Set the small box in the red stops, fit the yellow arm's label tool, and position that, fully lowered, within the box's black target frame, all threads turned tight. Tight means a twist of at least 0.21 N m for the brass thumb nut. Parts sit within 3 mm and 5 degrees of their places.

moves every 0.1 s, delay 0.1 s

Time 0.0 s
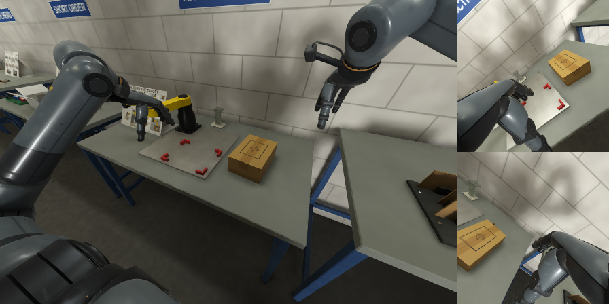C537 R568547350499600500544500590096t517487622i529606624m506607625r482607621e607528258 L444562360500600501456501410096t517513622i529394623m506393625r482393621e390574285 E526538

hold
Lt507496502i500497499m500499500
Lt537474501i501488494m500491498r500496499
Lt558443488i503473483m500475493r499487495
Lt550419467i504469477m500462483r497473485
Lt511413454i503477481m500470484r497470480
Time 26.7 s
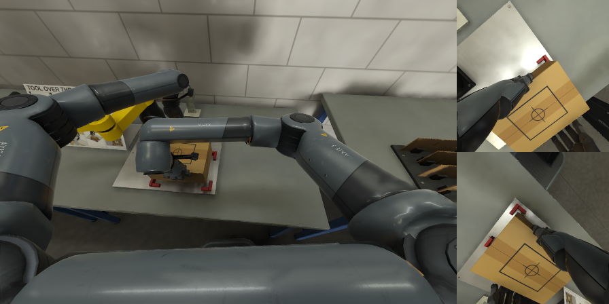C555 R458622329497544590482588457028t560603574i533643596m506652602r478643598e544571310 L452621346499542409492410458028t558397574i533358597m506347601r478356597e411553301 E498555

R502515517508500501500t496501501r500499502 L504517483
R501515517t497501501i499493507 L504517483
R501513517r500498502 L503516484
R501510518i499493508r501495505 L504512484i499511510m500517515
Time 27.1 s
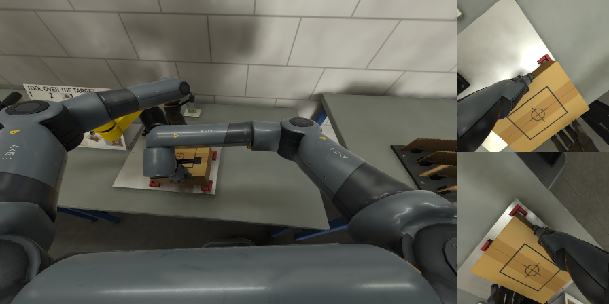C555 R458628328496544590483588456028t560603574i533643596m506653602r478644598e545574309 L452627345501542409493409458028t558397574i533358597m506347601r478356597e412556302 E498555

R502506518t498500501i499492508r501496504 L504509484
R501502517t497501501i499493508r500499501
R501500516t495501501i499493507m500494506 L503502484i499511510
R501500511t494501501r500499500 L503501490
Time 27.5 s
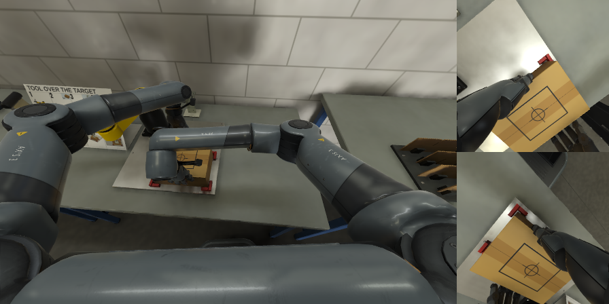C555 R458631329495544590482588456028t560603574i533643596m506652602r478643598e545575309 L452630346501542409493409458028t558397574i533358597m506347602r478356597e413558302 E498555

R500500505t494502501r500499500 L504501496489501498500i499510510
R500500499t495501501 L504501502i499508509
R500500494i499493507m500495505r500501500 L504501506i499506506
R500500492t501500500i499495506m500496504 L504500507i499506505m500511509r501509507
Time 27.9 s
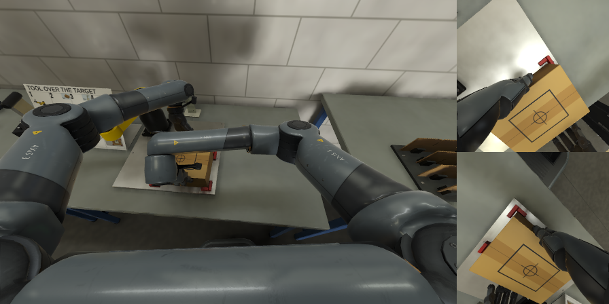C555 R458631326495541591482589458026t558603575i533641598m506650604r478643598e545575308 L452630348501538407493408462021t558397574i532364604m506354608r479362604e418560304 E498555

R500499491t499501500r500501499 L503499505i500503502m500506505r501508506
R500499494t500501499m500500499 L501499502i501495495m500502502r501504503
Rt498501499i500498502m500504496 Li501492492m500499500r500499500
Ri501505495m500505495 Li501491492m500498498r500498499
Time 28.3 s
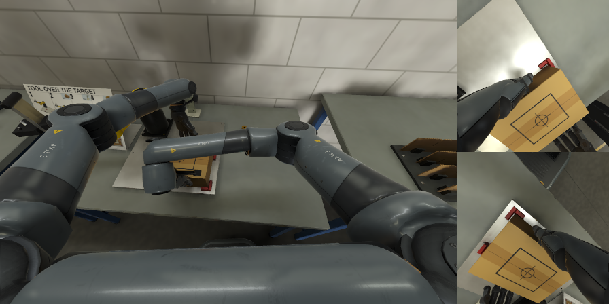C554 R457631324496538592481591462022t558603574i533637603m506648606r478644597e543576308 L453630351501534406492406466019t558397574i532365604m506358612r480369609e425562307 E498555

Rt501500500i501506494 Li501494494m500497497r500497498
Ri501505494m500502498 Lr500495496
Ri500502497 Li500498497m500495495r500495495
R500500501i500500499 Li500498497m500493493r499492493
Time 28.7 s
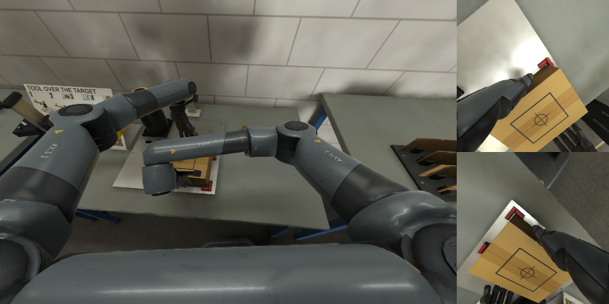C554 R457631324496537593481591463027t558603574i533642598m506653602r478644597e543576308 L453630351501534406491406467023t558397574i533360600m506355609r479363605e426562307 E498555

R500500504i500499500 L500500496m500493493r499493493
R501500508t499500500i500499500 L500500492
R501499509i500503496 L499499490r500500499
R501499509i500504495 L499499491r500500499
